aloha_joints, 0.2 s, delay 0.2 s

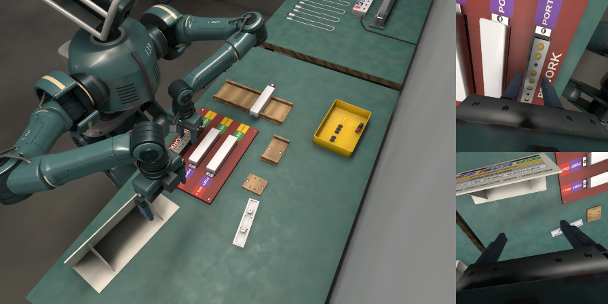R joints 116 51 -96 94 -72 104 -136, 460 -269 995, 0 0 -100, 0 100 0, 110. L joints 104 17 -107 129 -87 72 25, 267 23 801, -1 0 -100, -100 -9 1, 40. Torso joints 259. Base. Camera 810 -506 1682, -35 50 -79, 83 56 -1
[1.813, 0.292, -1.859, 2.246, -1.515, 1.255, 0.429, 0.36, 2.032, 0.893, -1.668, 1.643, -1.259, 1.810, -2.368, 1.00, 0.259, 0.000, 0.000, 0.000]

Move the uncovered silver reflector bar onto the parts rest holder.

[1.813, 0.294, -1.859, 2.245, -1.515, 1.255, 0.417, 0.16, 2.032, 0.892, -1.668, 1.643, -1.260, 1.810, -2.367, 1.00, 0.259, 0.000, 0.000, 0.000]
